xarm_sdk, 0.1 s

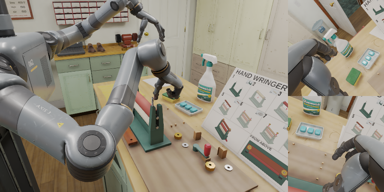R 567 -25 184, -17 27 -95, 99 7 -16, 37, tips 17 9 124, 27 81 125, 6 44 75, -13 40 67. L 569 252 367, 0 0 -100, -100 0 0, 96, tips 17 13 122, 29 -106 123, 6 -107 125, -18 -107 121. Base. Camera 365 -676 503, 16 89 -42, 98 -18 -2
right.set_servo_cartesian([567.0, -25.1, 184.1, -170.6, -16.1, 91.3])
right.set_gripper_position(328)
right.move_thumb(17.1, 8.6, 124.0)
right.move_index(26.6, 80.5, 125.2)
right.move_middle(5.6, 43.7, 74.9)
right.move_ring(-13.1, 40.1, 67.2)
left.set_servo_cartesian([568.8, 252.4, 367.1, -180.0, 0.0, -90.0])
left.set_gripper_position(850)
left.move_thumb(16.9, 12.7, 121.9)
left.move_index(29.1, -106.0, 123.5)
left.move_middle(5.6, -106.9, 124.6)
left.move_ring(-18.0, -107.0, 121.0)
base.move(0.0, 0.0, 0.0)

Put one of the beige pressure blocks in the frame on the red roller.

right.set_servo_cartesian([608.1, -51.0, 168.1, -169.1, -14.6, 85.5])
right.set_gripper_position(245)
right.move_thumb(17.0, 15.3, 123.9)
right.move_index(26.1, 73.6, 124.7)
right.move_middle(5.6, 43.7, 74.7)
right.move_ring(-12.9, 39.9, 67.2)
left.set_servo_cartesian([568.8, 252.4, 367.0, -180.0, 0.0, -90.0])
